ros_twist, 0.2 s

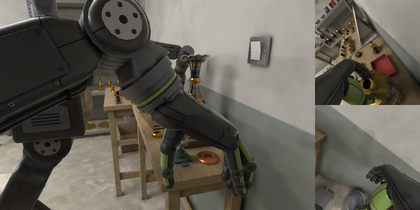R 287 -414 245, 0 0 -100, 99 -17 0, 69, tips 15 5 125, 21 89 126, 4 89 125, -12 90 122, -27 89 109. L 530 361 187, 0 0 -100, 9 -100 0, 37, tips 15 -21 124, 24 -74 126, 6 -72 125, -10 -40 66, -22 -39 59. Base. Camera 178 -633 429, 22 93 -30, 97 -23 -2

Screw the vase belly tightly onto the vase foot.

right_twist: {linear: {x: -0.004, y: -0.002, z: 0.000}, angular: {x: 0.00, y: 0.00, z: 0.00}}
right_gripper: {position: 0.070}
right_thumb: {thumb_x: 0.000, thumb_y: 0.000, thumb_z: 0.000}
right_index: {index_x: 0.000, index_y: 0.000, index_z: 0.000}
right_middle: {middle_x: 0.000, middle_y: 0.000, middle_z: 0.000}
right_ring: {ring_x: 0.000, ring_y: 0.000, ring_z: 0.000}
right_little: {little_x: 0.000, little_y: 0.000, little_z: 0.000}
left_twist: {linear: {x: -0.008, y: 0.006, z: -0.022}, angular: {x: -0.02, y: 0.01, z: 0.01}}
left_gripper: {position: 0.016}
left_thumb: {thumb_x: 0.000, thumb_y: -0.011, thumb_z: 0.000}
left_index: {index_x: -0.004, index_y: 0.010, index_z: -0.004}
left_middle: {middle_x: 0.000, middle_y: 0.012, middle_z: 0.001}
left_ring: {ring_x: 0.000, ring_y: 0.000, ring_z: 0.000}
left_little: {little_x: 0.000, little_y: 0.000, little_z: 0.000}
cmd_vel: {linear: {x: 0.000, y: 0.000}, angular: {z: 0.00}}
